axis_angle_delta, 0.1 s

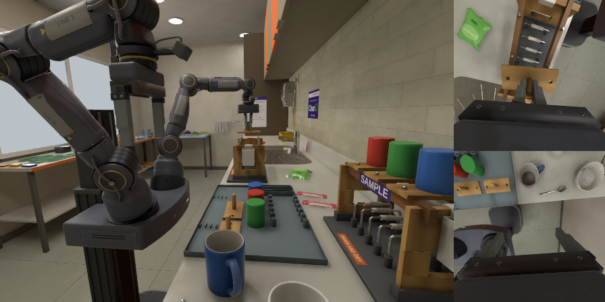R 260 -384 304, 0 0 -100, 0 -100 0, 110. L 428 427 262, -1 0 -100, -98 -18 1, 13. Base. Camera 469 -768 341, -14 97 -18, 99 13 -3

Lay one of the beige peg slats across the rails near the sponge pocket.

left position: 0.4 4.4 -0.5; rotation: 0.02 0.00 -1.00 8.1; gripper: 0.0
base: 0.0 0.0 0.0
